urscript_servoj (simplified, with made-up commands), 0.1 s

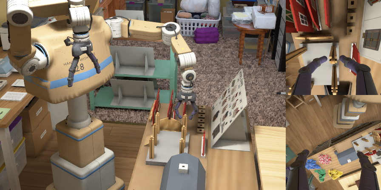R joints 158 18 -126 93 -84 61 57, 336 -234 535, 0 0 -100, 0 100 0, 126, tips 0 -74 146, 0 74 147. L joints 90 30 -113 71 -68 8 -18, 454 309 143, -1 -1 -100, 87 49 -2, 33, tips 0 25 146, 0 -24 146. Torso joints 620. Base. Camera 1390 -1187 1181, -56 69 -46, 78 62 -1
right: servoj([2.7531, 0.3148, -2.2006, 1.6295, -1.4717, 1.0684, 0.9921])
right: rq_move(0)
right: set_thumb([0.000, -0.074, 0.146])
right: set_index([0.000, 0.074, 0.147])
left: servoj([1.5718, 0.5214, -1.9755, 1.2428, -1.1817, 0.1427, -0.3078])
left: rq_move(188)
left: set_thumb([0.000, 0.025, 0.146])
left: set_index([0.000, -0.024, 0.146])
set_torso([0.620])
set_base([0.000, 0.000, 0.0000])

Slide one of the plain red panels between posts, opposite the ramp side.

left: servoj([1.6298, 0.5382, -1.9549, 1.2831, -1.2410, 0.1636, -0.2948])
left: set_thumb([0.000, 0.026, 0.146])
left: set_index([0.000, -0.025, 0.146])
